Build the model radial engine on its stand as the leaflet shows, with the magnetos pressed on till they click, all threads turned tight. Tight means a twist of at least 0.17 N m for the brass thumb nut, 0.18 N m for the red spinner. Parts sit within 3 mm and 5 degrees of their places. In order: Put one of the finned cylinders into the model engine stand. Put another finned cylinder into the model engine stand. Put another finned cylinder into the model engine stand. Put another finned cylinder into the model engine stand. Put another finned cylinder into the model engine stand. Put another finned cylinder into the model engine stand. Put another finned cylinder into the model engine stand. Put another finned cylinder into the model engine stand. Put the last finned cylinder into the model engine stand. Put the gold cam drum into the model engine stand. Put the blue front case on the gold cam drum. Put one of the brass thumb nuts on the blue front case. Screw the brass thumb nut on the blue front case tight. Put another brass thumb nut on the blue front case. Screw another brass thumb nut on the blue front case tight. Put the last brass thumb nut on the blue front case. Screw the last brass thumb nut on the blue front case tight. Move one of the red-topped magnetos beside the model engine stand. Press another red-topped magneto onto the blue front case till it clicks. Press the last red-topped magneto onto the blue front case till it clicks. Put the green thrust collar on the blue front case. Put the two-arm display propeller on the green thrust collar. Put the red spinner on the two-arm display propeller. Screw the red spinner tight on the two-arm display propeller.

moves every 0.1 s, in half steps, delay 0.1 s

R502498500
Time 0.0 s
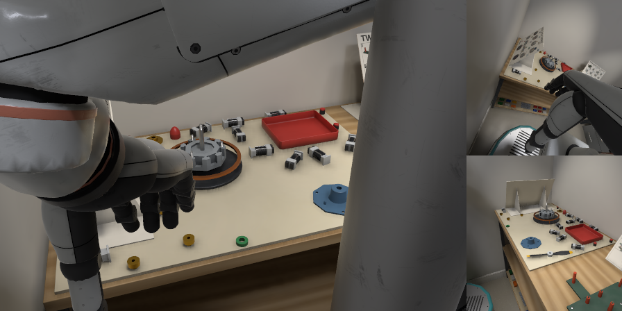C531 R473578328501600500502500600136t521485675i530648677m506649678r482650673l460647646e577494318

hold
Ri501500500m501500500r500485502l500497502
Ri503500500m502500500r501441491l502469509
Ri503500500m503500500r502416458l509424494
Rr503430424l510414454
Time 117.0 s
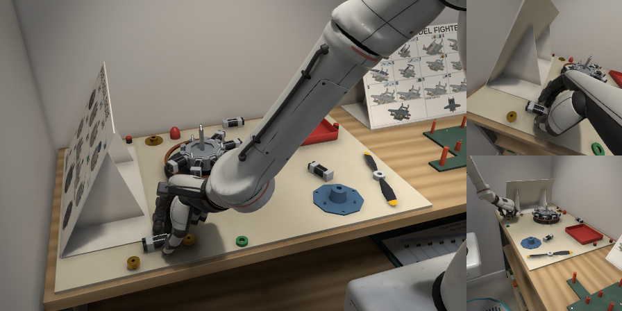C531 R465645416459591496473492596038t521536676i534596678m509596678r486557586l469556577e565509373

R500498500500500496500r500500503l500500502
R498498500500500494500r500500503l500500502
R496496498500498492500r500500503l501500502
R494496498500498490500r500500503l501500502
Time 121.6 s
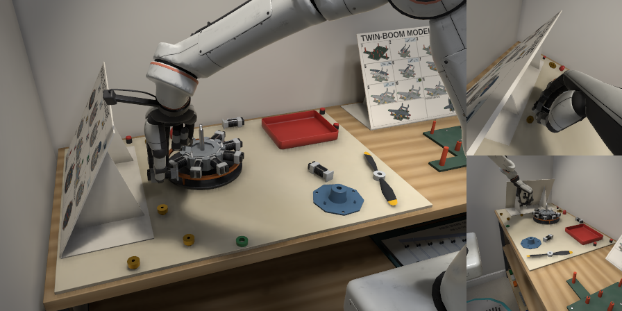C531 R458625450492599486479512597019t521547676i533587678m509587677r485561580l468560572e560513384

R499476614492512502500
R499478606494510502500
R500482596494508502500
R500488580496508502500
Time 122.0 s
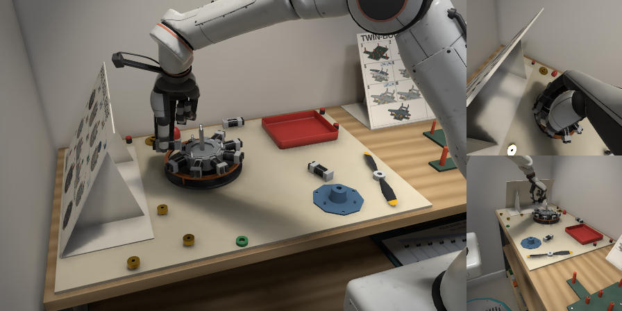C531 R457620474491597479486520597019t521547676i533587678m509587677r485561580l468560572e554521396

R501500566498508502500
R502512550498506502500
R501520526
R502520510
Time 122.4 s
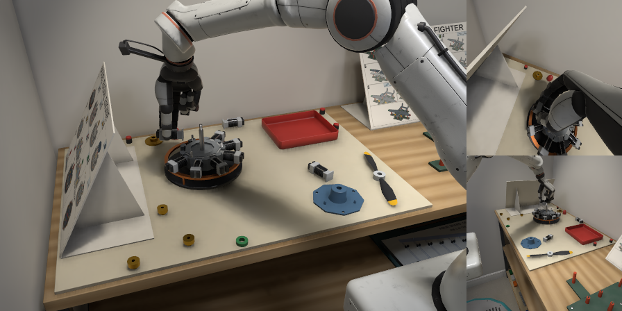C531 R457622487489596476491523597019t521547676i533587678m509587677r485561580l468560572e550530406

R502512500
hold
hold
hold
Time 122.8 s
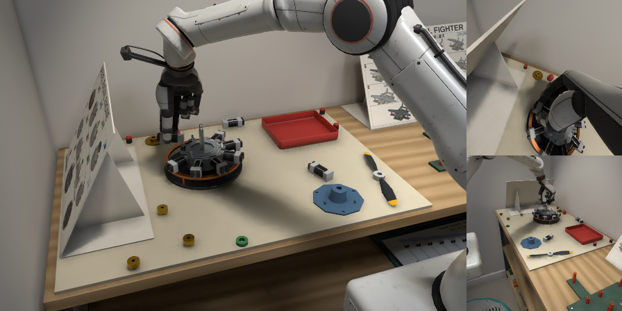C531 R457624488489597476491523597019t521547676i533587678m509587677r485561580l468560572e550531407

hold
hold
hold
R502496496
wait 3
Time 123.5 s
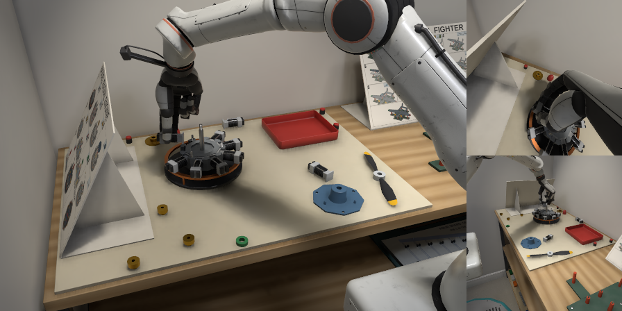C531 R456624488489597477491522597019t521547676i533587678m509587677r485561580l468560572e550531406

R502508500
R502516500
R502516498500500502500
R504510498500502504500
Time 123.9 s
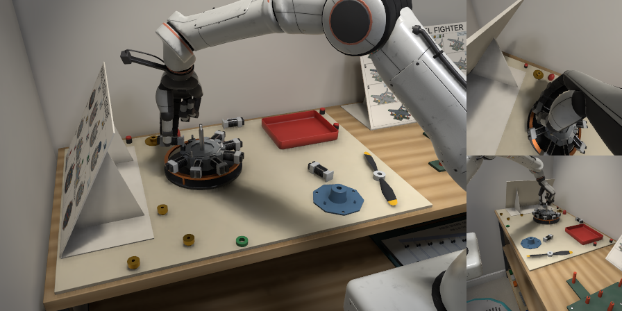C531 R456627488489597477491523597019t521547676i533587678m509587677r485561580l468560572e549532407

R506508500500502504500
R504506500500500504500
R506502498
R508500498
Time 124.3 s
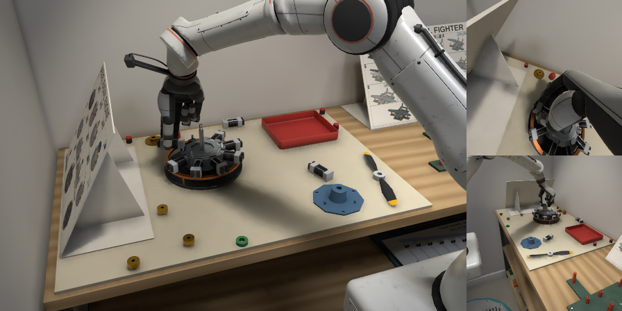C531 R456629488486596476491523597019t521547676i533587678m509587677r485561580l468560572e550531407

R508498500
R506498504
R504496506
R502498506
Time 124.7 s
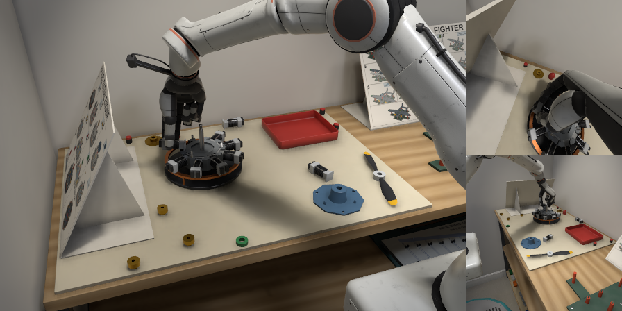C531 R457629488486596476491522597019t521547676i533587678m509587677r485561580l468560572e551531407

R502498504502500500500
R502498502506498500500
R502498496512496501500
R502500492516496501500
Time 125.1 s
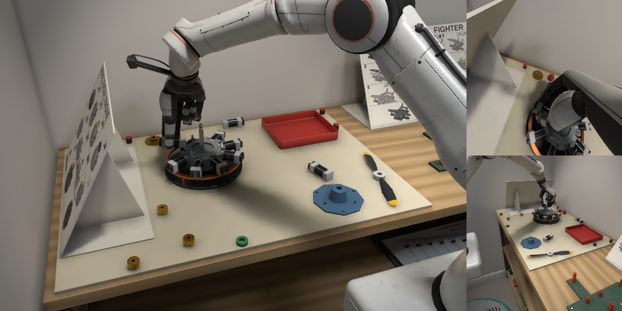C531 R457629490486597479490519598019t521547676i533587678m509587677r485561580l468560572e550531407

R504500490518498499500
R502502490516498499500
R502504492510502500500
R502502496504504500500
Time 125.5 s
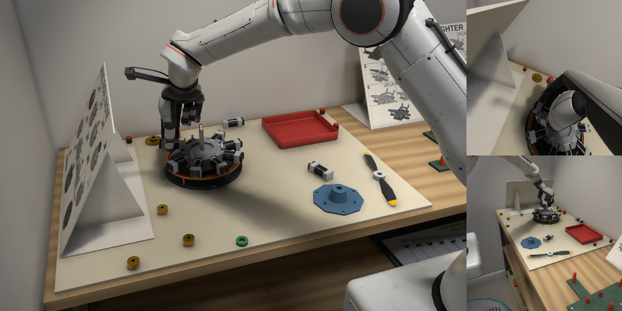C531 R457630489486599491488508599019t521547676i533588678m509587677r485561580l468560572e551527403

R500500496500506498500
R500502496500506498500
R500502496500506498500
R502500496500504500500
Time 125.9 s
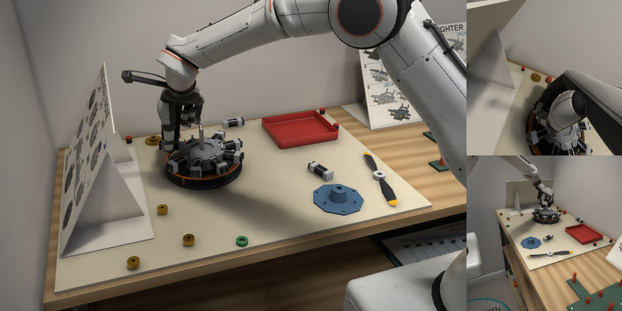C531 R457631488487599492492507599019t520547676i533587678m509587677r485561580l468560572e550528402

R502502496502500500500
R502506496504498500500
R502508496506498500500
R504506496508496500500
